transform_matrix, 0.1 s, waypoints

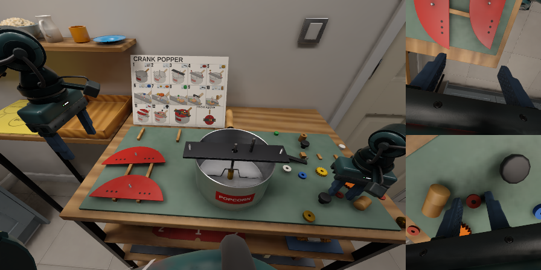R 437 -345 862, -1 0 -100, 16 99 0, 34. L 364 360 1032, 0 -1 -100, -100 -8 0, 78. Base. Head 9 41. Camera 113 13 1312, 75 12 -65, 16 -99 0
right matrix: -0.988 0.157 -0.008 0.437 0.157 0.988 -0.002 -0.345 0.008 -0.003 -1.000 0.862; gripper: 0.034
left matrix: 0.083 -0.997 0.003 0.364 -0.997 -0.083 -0.007 0.360 0.007 -0.002 -1.000 1.032; gripper: 0.078
base: 0.000 0.000 0.000
head: 0.159 0.708

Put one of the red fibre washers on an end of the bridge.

right matrix: -0.987 0.159 -0.007 0.437 0.159 0.987 -0.002 -0.345 0.007 -0.003 -1.000 0.863
left matrix: 0.087 -0.996 0.002 0.365 -0.996 -0.087 -0.013 0.360 0.014 -0.001 -1.000 1.032
